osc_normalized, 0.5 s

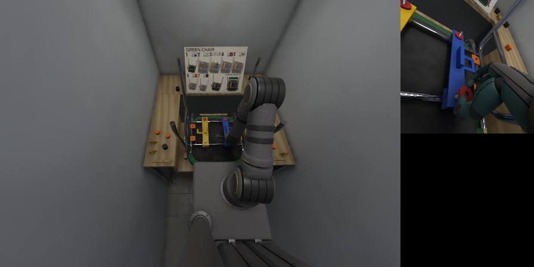R 369 -27 132, -8 9 -99, 85 -51 -11, 12, tips 14 22 91, 15 56 92, 5 37 55. Base. Head 0 62. Camera 4 159 913, 47 0 -88, 0 -100 0

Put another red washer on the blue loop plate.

[0.009, -0.002, -0.015, 0.001, 0.020, -0.001, 1.00, 0.000, 0.000, 0.000, 0.000, 0.000, 0.000, 0.000, 0.000, 0.000, 0.000, 0.000, 0.000, 0.000, 0.000]
